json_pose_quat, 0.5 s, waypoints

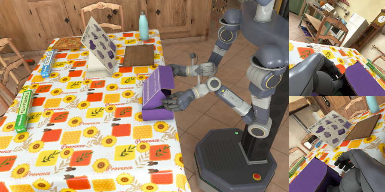R 464 -95 877, 91 29 -31, 31 -95 0, 53, tips 15 13 124, 21 81 126, 4 81 125, -12 81 122, -27 83 109. L 472 117 879, 88 -36 -30, -38 -93 0, 1, tips 16 -38 124, 21 -55 126, 4 -53 125, -12 -57 121, -27 -51 109. Base. Camera 539 967 1593, 3 -78 -62, -100 3 -8
{"right": {"position": [0.464, -0.095, 0.877], "rotation": [0.093, -0.799, -0.125, -0.582], "gripper": 0.053, "thumb": [0.015, 0.013, 0.124], "index": [0.021, 0.081, 0.126], "middle": [0.004, 0.081, 0.125], "ring": [-0.012, 0.081, 0.122], "little": [-0.027, 0.083, 0.109]}, "left": {"position": [0.472, 0.117, 0.879], "rotation": [0.114, 0.791, -0.155, 0.581], "gripper": 0.001, "thumb": [0.016, -0.038, 0.124], "index": [0.021, -0.055, 0.126], "middle": [0.004, -0.053, 0.125], "ring": [-0.012, -0.057, 0.121], "little": [-0.027, -0.051, 0.109]}, "base": [0.000, 0.000, 0.000]}

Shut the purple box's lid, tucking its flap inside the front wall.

{"right": {"position": [0.444, -0.109, 0.883], "rotation": [0.124, -0.794, -0.202, -0.559], "thumb": [0.014, 0.013, 0.124], "middle": [0.004, 0.081, 0.126], "little": [-0.028, 0.083, 0.109]}, "left": {"position": [0.473, 0.116, 0.877], "rotation": [0.105, 0.795, -0.145, 0.580], "gripper": 0.000, "thumb": [0.016, -0.041, 0.123], "index": [0.020, -0.051, 0.124], "middle": [0.004, -0.052, 0.124], "ring": [-0.012, -0.058, 0.121], "little": [-0.029, -0.052, 0.109]}}
